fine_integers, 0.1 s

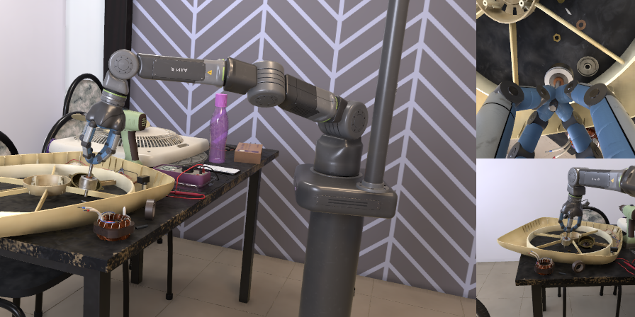R 679 328 142, 27 7 -96, -90 38 -22, 1, tips 0 -10 144, 9 0 144, -1 7 143, -8 0 143. Camera 251 1502 426, 5 -98 -21, -99 -7 8
67859,32764,14157,-16101,23751,-1316,106,0,-996,14380,864,12,14368,-95,710,14280,-834,0,14329

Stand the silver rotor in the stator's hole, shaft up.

66308,34614,17529,-18061,22364,-1376,0,0,1266,12664,-2341,90,11764,12,-2408,11611,2371,-229,11727
